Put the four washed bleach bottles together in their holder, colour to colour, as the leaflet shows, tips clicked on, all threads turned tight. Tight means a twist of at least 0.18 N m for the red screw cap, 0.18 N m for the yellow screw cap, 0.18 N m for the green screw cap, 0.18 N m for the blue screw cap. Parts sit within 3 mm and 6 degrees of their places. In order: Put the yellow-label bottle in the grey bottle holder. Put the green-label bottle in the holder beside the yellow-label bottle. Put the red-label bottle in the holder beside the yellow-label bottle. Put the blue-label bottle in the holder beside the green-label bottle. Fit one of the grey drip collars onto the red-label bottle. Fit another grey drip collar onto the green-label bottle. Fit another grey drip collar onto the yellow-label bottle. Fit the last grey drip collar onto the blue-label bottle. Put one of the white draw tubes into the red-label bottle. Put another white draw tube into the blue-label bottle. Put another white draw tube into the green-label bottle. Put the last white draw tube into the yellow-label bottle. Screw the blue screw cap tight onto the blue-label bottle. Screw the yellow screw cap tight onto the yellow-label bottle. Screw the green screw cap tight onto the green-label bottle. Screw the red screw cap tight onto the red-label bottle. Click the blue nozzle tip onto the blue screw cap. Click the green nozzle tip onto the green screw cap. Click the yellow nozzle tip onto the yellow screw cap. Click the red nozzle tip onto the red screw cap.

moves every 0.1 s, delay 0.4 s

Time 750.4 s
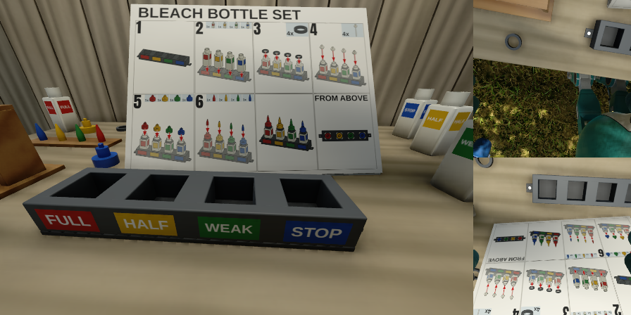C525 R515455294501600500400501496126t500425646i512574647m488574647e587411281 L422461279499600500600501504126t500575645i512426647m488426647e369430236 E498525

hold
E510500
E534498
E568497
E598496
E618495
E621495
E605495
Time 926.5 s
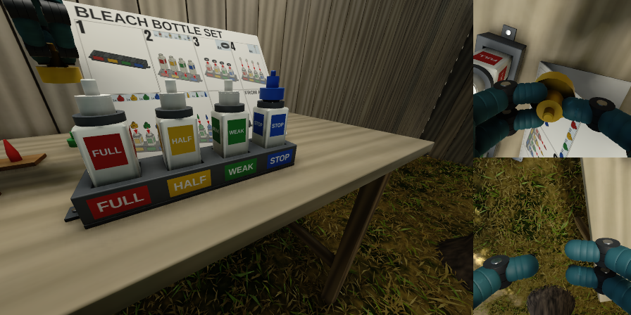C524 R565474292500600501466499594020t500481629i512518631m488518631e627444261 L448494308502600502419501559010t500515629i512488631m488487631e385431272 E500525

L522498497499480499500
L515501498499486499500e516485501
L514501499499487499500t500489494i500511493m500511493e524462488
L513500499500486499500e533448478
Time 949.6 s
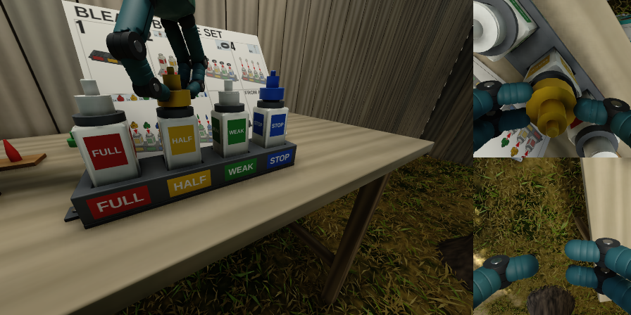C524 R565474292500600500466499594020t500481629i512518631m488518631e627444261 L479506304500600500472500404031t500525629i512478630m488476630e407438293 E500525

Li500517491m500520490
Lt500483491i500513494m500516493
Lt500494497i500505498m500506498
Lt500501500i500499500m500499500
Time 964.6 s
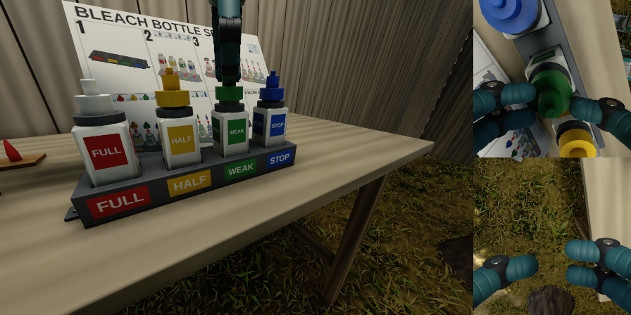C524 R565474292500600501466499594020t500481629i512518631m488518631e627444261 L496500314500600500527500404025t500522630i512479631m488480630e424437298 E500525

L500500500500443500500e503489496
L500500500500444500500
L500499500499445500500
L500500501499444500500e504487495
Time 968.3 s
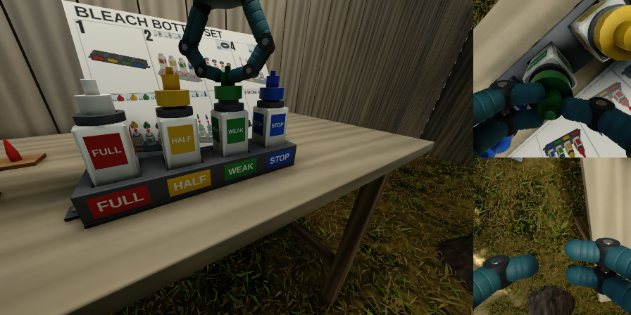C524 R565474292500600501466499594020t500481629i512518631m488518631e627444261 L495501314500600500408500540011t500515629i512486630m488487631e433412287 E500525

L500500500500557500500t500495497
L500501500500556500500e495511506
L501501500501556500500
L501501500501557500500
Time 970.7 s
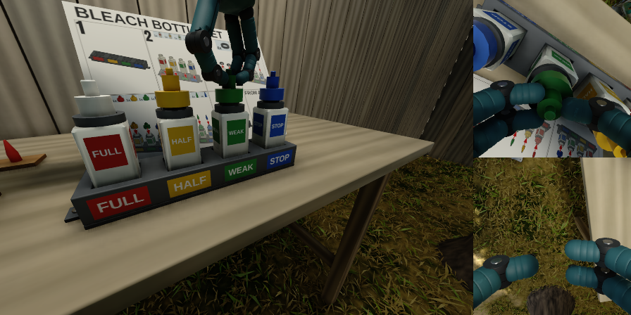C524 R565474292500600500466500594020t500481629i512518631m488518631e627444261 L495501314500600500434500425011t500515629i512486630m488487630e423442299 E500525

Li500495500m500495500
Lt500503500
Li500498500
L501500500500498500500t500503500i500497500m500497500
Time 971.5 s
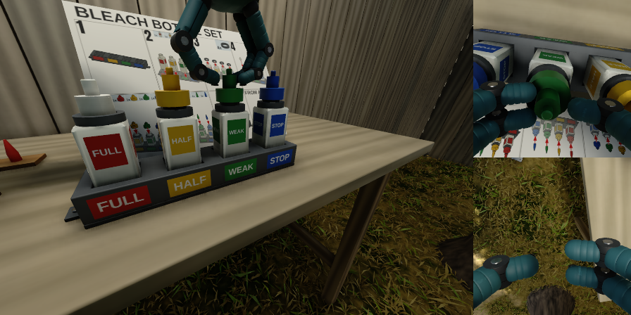C524 R565474292500600501466499594020t500481629i512518631m488518631e627444261 L495501314500600500418500443025t500522629i512479631m488479630e423443300 E500525

L500500501499449500500
L500500501500448501500e502489497
L500499501500448501500
L500500501500448500500
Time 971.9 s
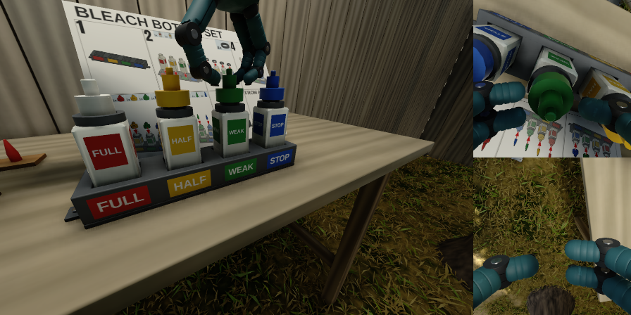C524 R565474292500600501466499594020t500481629i512518631m488518631e627444261 L496501314500600500449500414043t500530630i512470631m488471630e424440299 E500525

L500500501500448500500
L499500501500448500500e503490497
L499500501500448500500
L500500501500448500500
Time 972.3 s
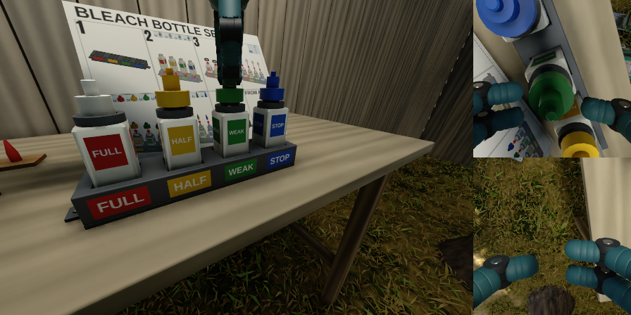C524 R565474292500600500466499594020t500481629i512518631m488518631e627444261 L496501314500600500524500403044t500531630i512470631m488470630e424437298 E500525

L500500500500448500500
L499500500500448500500e503489496
L499500500500448501500
L499499500500448500500
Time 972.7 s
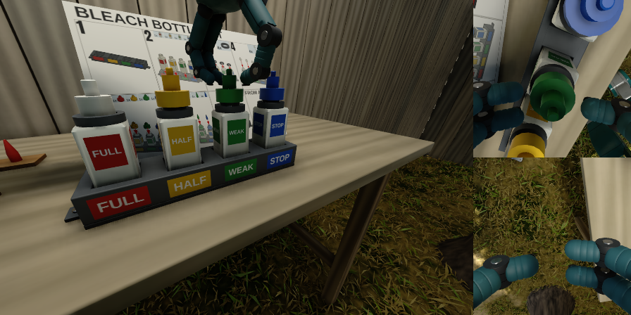C524 R565474292500600500466499594020t500481629i512518631m488518631e627444261 L496501314500600500585500448044t500531630i512470631m488470630e425433297 E500525

L499500500500448500500e503488495
L499500500499448500500
L500500500500448500500
L500500500500449500500
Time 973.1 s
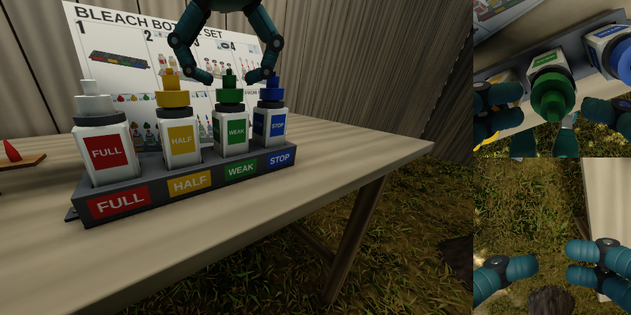C524 R565474292500600500466499594020t500481629i512518631m488518631e627444261 L496501314500600500595500532044t500531630i512470631m488470630e426429295 E500525

L499502499500456500500e505489495
L499506500500467500500t500493500i500504500m500504500
L500509500i500505500m500505500
L500511500500500500500t500494500i500505500
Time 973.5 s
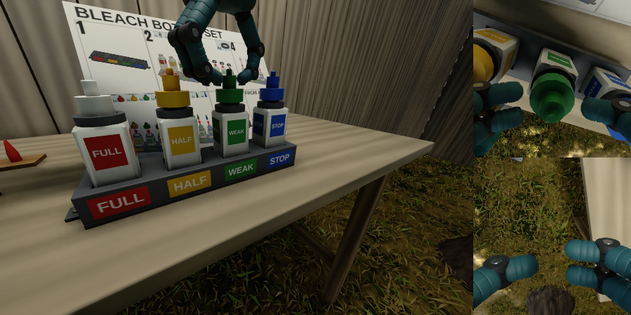C524 R565474292500600500466499594020t500481629i512518631m488518631e627444261 L495501314500600500554500584044t500531630i512470631m488470630e427424293 E500525

L500508500i500505500m500505500
Lt500503500i500505500m500500501
Li500501500
Lt500491495i500508496m500509496
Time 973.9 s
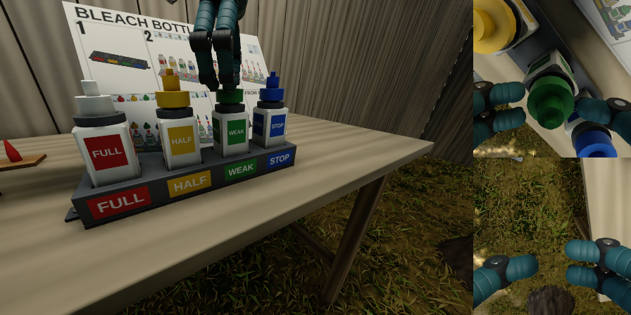C524 R565474292500600500466499594020t500481629i512518631m488518631e627444261 L495504314500600500518500598035t500526630i512473631m488474630e428423293 E500525

Lt500479488i500515492m500518491
L500500500500502500500t500480489i500515492
L500500500500513500500t500479489i500517492m500518492
L500500500500526500500i500518492
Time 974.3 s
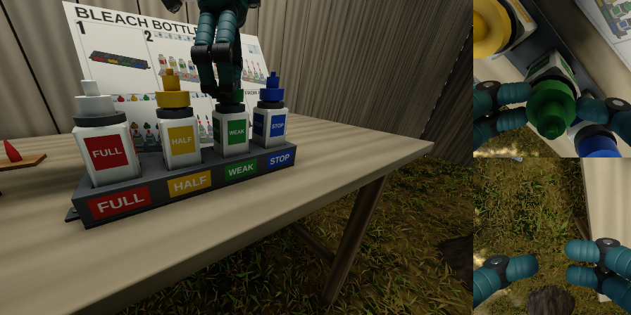C524 R565474292500600500466499594020t500481629i512518631m488518631e627444261 L495506314500600500521500598035t500527630i512477631m488474631e429423293 E500525

L500500500500538500500t500478488m500519491
L501500500500547500500t500477487i500520490m500520490e497509504
L501501500500550500500t500476486
L501501500500552500500i500521489m500521490
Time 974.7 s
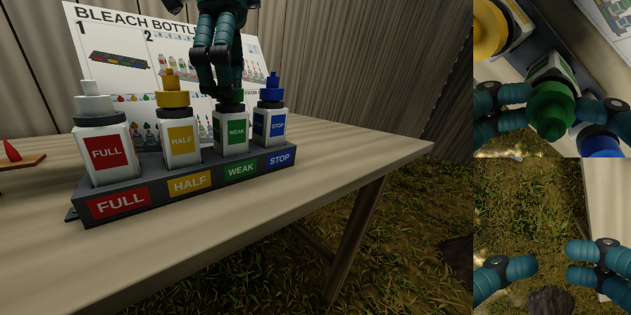C524 R565474292500600500466499594020t500481629i512518631m488518631e627444261 L495506314500600500534500594032t500525629i512478630m488476630e428425294 E500525

L500501500500552501500t500475485m500521489
L500501500500551501500e499510504
L500501500500551500500t500476486i500520489m500520490
L500501500500551500500t500477486e498509503
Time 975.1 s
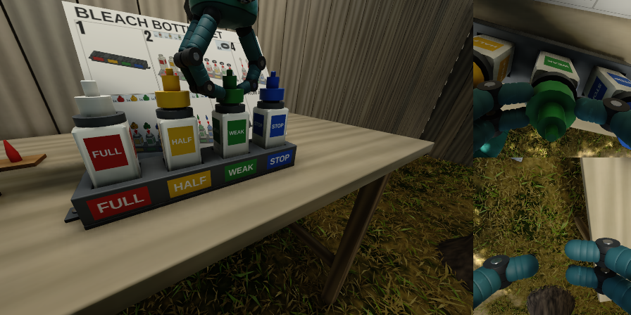C524 R565474292500600501466499594020t500481629i512518631m488518631e627444261 L496506314500600500586499551031t500525629i512478630m488476631e426430296 E500525

L500501499500551500500t500478487i500519490m500519491
L500501499500550501500
L500501500500543500500e499506502
L500501500500533500500t500479488i500518491m500518491
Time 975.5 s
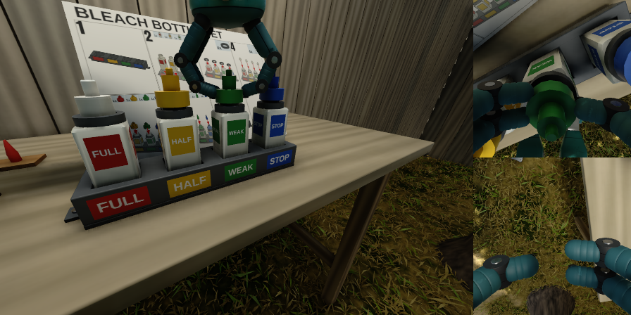C524 R565474292500600500466499594020t500481629i512518631m488518631e627444261 L496506314500600500597500477031t500525629i512478631m488476631e425434297 E500525

L500501500500519500500
Li500517491
hold
Lt500480489
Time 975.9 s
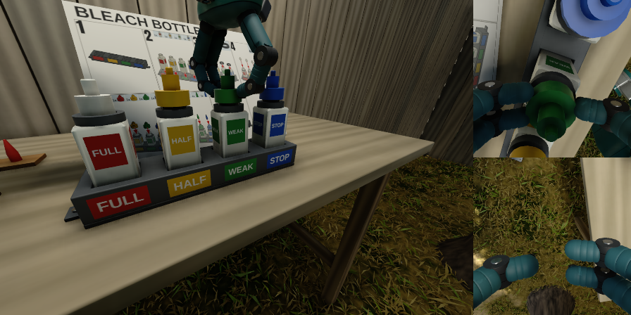C524 R565474292500600501466499594020t500481629i512518631m488518631e627444261 L496506314500600500562500421031t500525629i512478631m488476631e425437298 E500525

L499501500500502500500
L499501500500509500500
L499501499500519500500
L500501499501528500500
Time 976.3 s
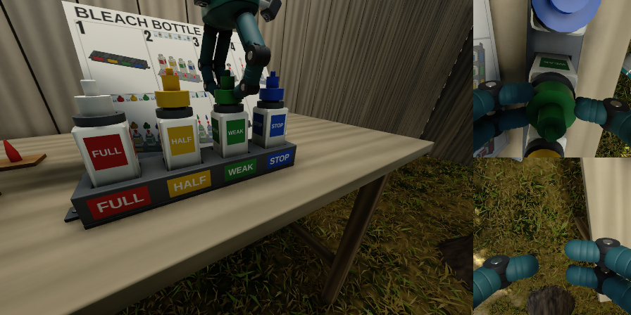C524 R565474292500600500466499594020t500481629i512518631m488518631e627444261 L496506314500600500553500415031t500525629i512478631m488476631e425437298 E500525

L500501499501534500500i500516492m500517492
L499501499500536500500e499504501
L499501499500537500500
L499501500500532500500
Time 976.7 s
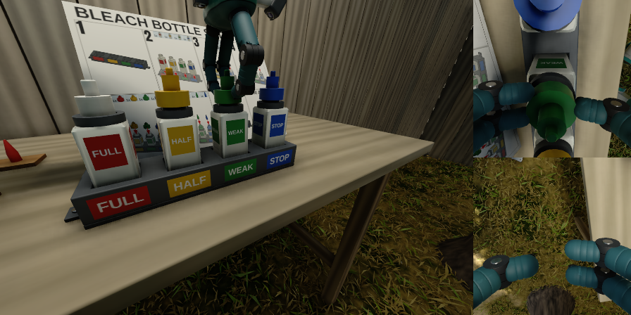C524 R565474292500600500466499594020t500481629i512518631m488518631e627444261 L496506314500600500531500405031t500525629i512478630m488476631e424439299 E500525

L498501500500526500500
L498501500500516500500
hold
hold
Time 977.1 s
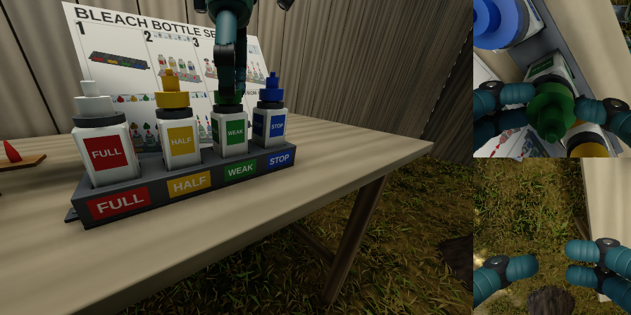C524 R565474292500600501466499594020t500481629i512518631m488518631e627444261 L497506314500600500483500401031t500525629i512478630m488476631e424441299 E500525

Lt500485493i500510495m500514494
Lt500495498i500504499m500505499
L498501501500501500500t500501500i500499500m500499500
L499500501t500502500i500498500m500498500
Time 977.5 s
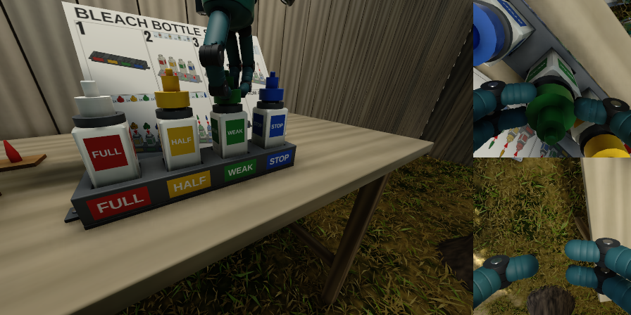C524 R565474292500600501466499594020t500481629i512518631m488518631e627444261 L496506314500600500471500404030t500525629i512480630m488475631e424442300 E500525

L499496500t500504500i500496500m500497500
L500488500500500500500t500504500i500495500m500496500
L497476503500496500500t500505500i500492500m500495499
L492466507500491500500t500497500i500499500m500501499e494480492
L481464514501485500500t500493499i500504500m500505498
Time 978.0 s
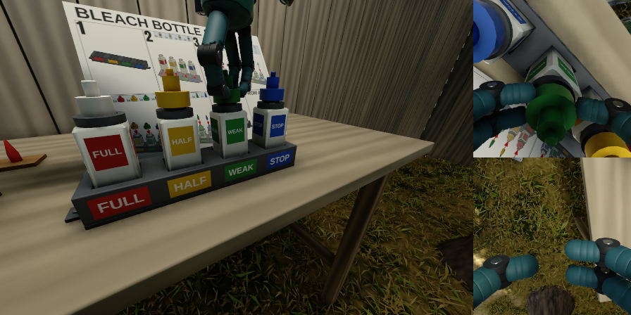C524 R565474292500600500466500594020t500481629i512518631m488518631e627444261 L496505314500600500470500405035t500527629i512478630m488473632e424441299 E500525

L470466521501481501500t500495500i500503500m500504499
L465468526500480501500t500498500i500501500m500501500
L464469526500479501500t500495498i500503499m500504499
L464468526501478501500t500501500i500501500m500501500
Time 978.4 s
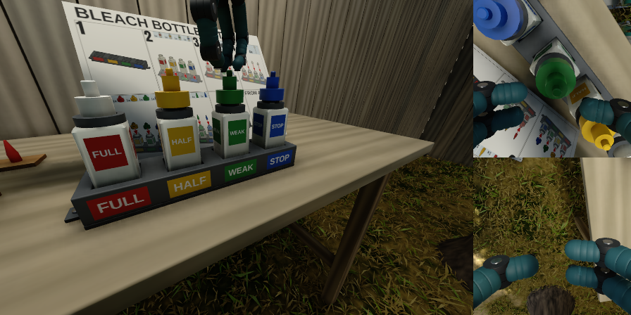C524 R565474292500600501466499594020t500481629i512518631m488518631e627444261 L490491318500600501486501401034t500526629i512476630m488473630e421434296 E500525

L465468525501477501500t500496498i500505498m500506498
L465469525501475501500t500502501i500498501m500501501
L464470526501474501500m500500501
L462473528501473502500e499489493
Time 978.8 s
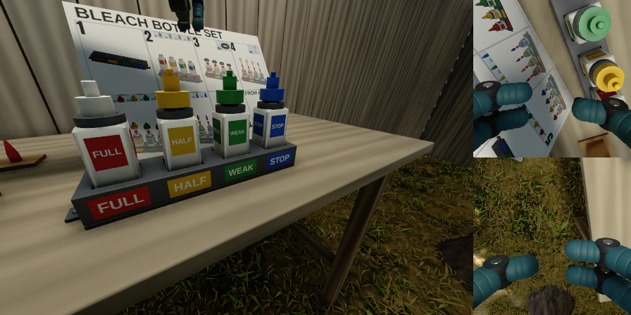C524 R565474292500600500466499594020t500481629i512518631m488518631e627444261 L476479328499600501514501401029t500523628i512478630m488475630e413430292 E500525

L461477528501472502500e502490495
L461481529502472501500
L460484531502472501500
L460487531502473502500
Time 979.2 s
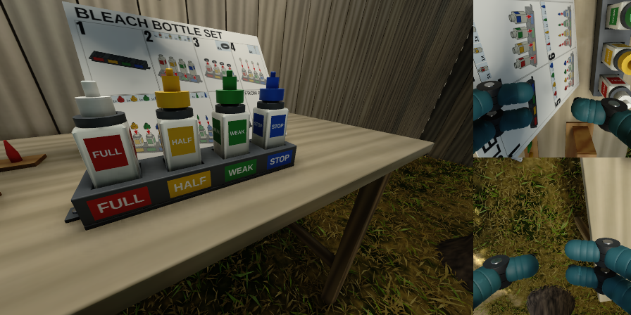C524 R565474292500600501466499594020t500481629i512518631m488518631e627444261 L461466339497600501551502414031t500524629i512477630m488476630e411426289 E500525

L462491529502475502500
L470495523502480501500
L479498516502487501500
L489499508501494501500
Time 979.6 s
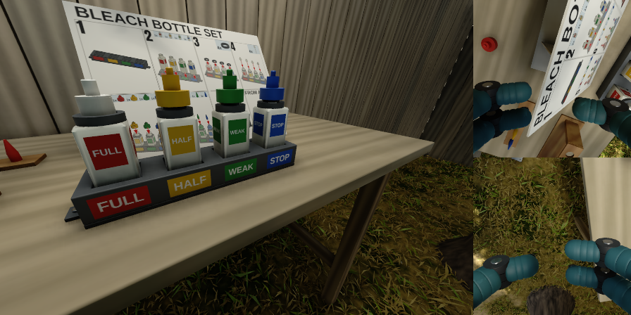C524 R565474292500600501466499594020t500481629i512518631m488518631e627444261 L443458352496600501582504443031t500524629i512476631m488476630e414424289 E500525

hold
hold
L500500500501500500500
L500500500
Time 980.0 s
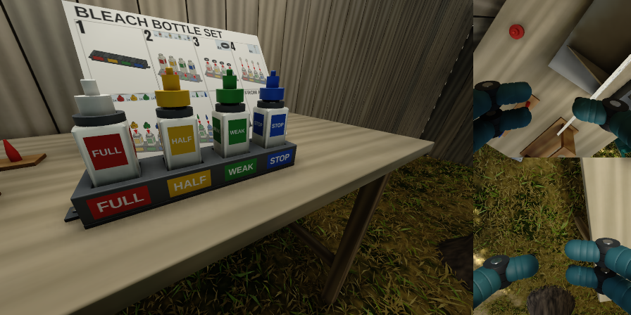C524 R565474292500600501466499594020t500481629i512518631m488518631e627444261 L433457359495600502592506462031t500524629i512476631m488476630e419425291 E500525

hold
hold
B502505500
B506512501
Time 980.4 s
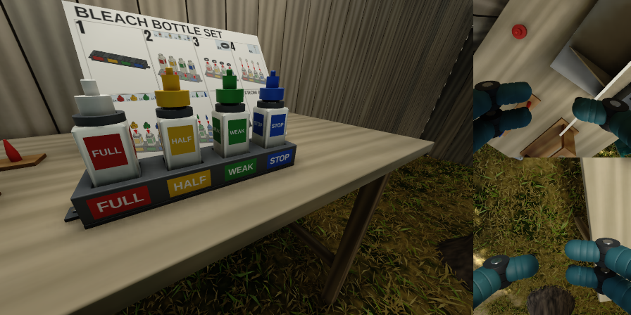C524 R565474292500600500466499594020t500481629i512518631m488518631e627444261 L433457359494600503592506462031t500524629i512476631m488476630e418425291 E500525

B509521502
B512527502
B513530502
B512529502
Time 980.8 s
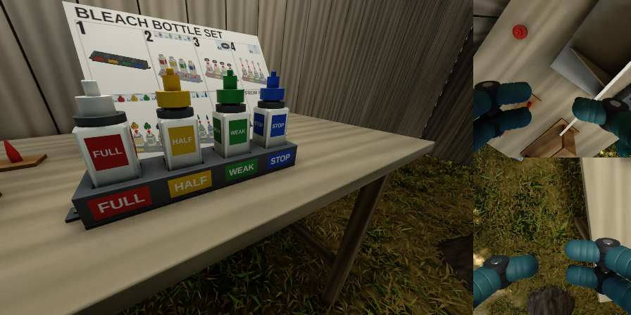C524 R565474292499600501466499594020t500481629i512518631m488518631e626444261 L434456359494600503592506462031t500525629i512476631m488476630e418425291 E500525

L501500500 B510524502
B508517502
B504509501
hold
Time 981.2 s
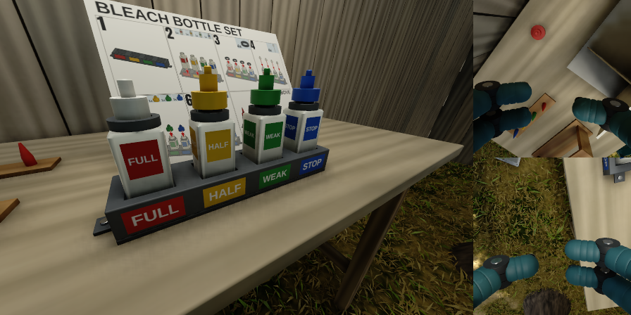C524 R565474292500600500466500594020t500481629i512518631m488518631e627444261 L433457359495600503592506462031t500525629i512476631m488476630e418425291 E500525

hold
hold
hold
hold
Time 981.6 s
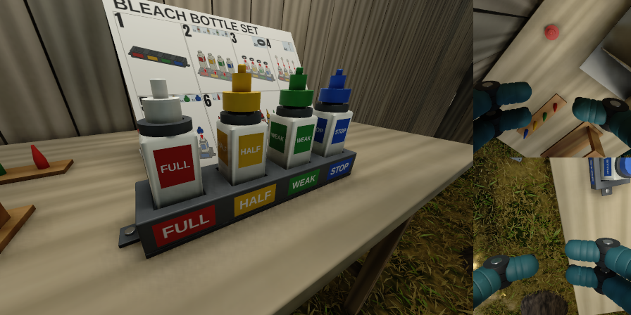C524 R565474292500600500466500594020t500481629i512518631m488518631e627444261 L433457360495600502592506462031t500525629i512476631m488476630e418425291 E500525

hold
hold
L500509502
L498520504
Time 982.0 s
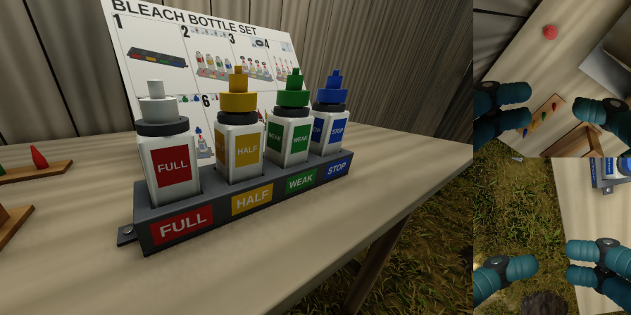C524 R565474292500600500466499594020t500481629i512518631m488518631e627444261 L433457359494600503592506462031t500525629i512476631m488476630e418425291 E500525

L497533506
L497541507
L498547507
L497548507
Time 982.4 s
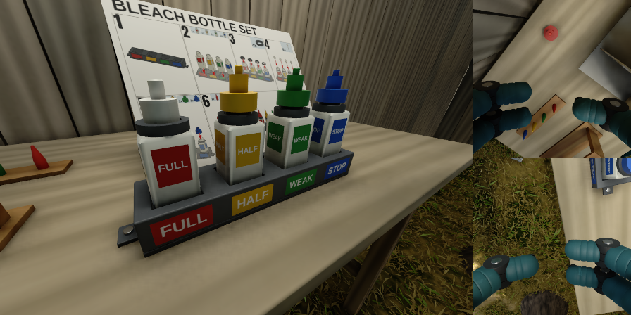C524 R565474292500600501466499594020t500481629i512518631m488518631e627444261 L433461360494600502592506462031t500525629i512476631m488476630e417427292 E500525

L497548507
L497548507500501500500
L497548507
L498548507
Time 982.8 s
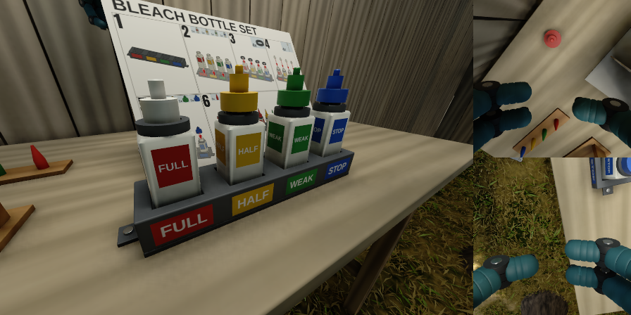C524 R565474292500600500466499594020t500481629i512518631m488518631e627444261 L432480363494600502592506462031t500525629i512476631m488476630e411435293 E500525

L498547507
L498543507
L498532505e503512504
L498522503
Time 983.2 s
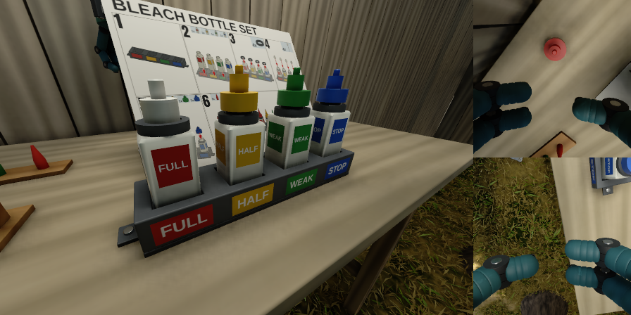C524 R565474292500600501466499594020t500481629i512518631m488518631e627444261 L431501366494600502592506461031t500525629i512476631m488476630e409445295 E500525

L499510502
L500504501
hold
hold
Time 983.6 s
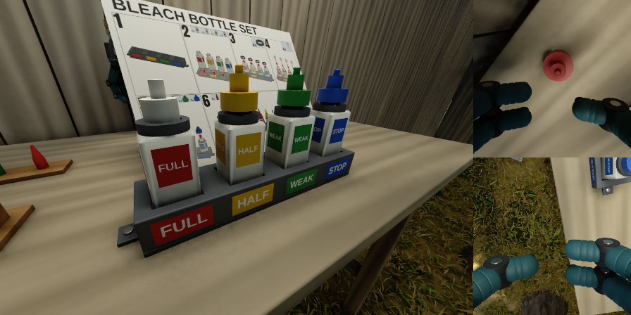C524 R565474292500600501466499594020t500481629i512518631m488518631e627444261 L430516369494600502592506461031t500525629i512476631m488476630e410451297 E500525

L502509501t500497500i500503500m500503500
L505519501t500496499i500503499m500503499
L505525501t500498500i500503500m500503500
L503526502t500498499i500502499m500502499
L501524501t500499501i500503501m500503501
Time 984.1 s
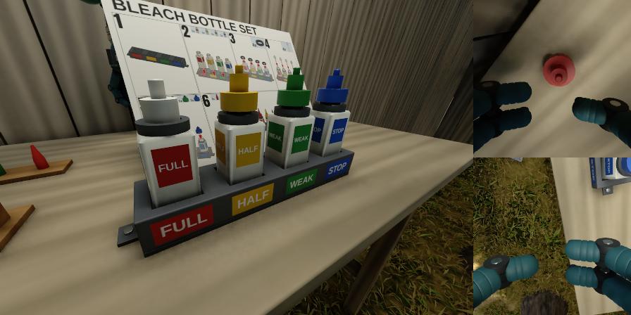C524 R565474292500600501466499594020t500481629i512518631m488518631e627444261 L430517369494600503592506461031t500524629i512476631m488476630e411453298 E500525

L500519500t500497501i500504501m500504501
L500511500t500497501i500504501m500504501
Lt500496500i500505500m500505500
Lt500497500i500506500m500505500
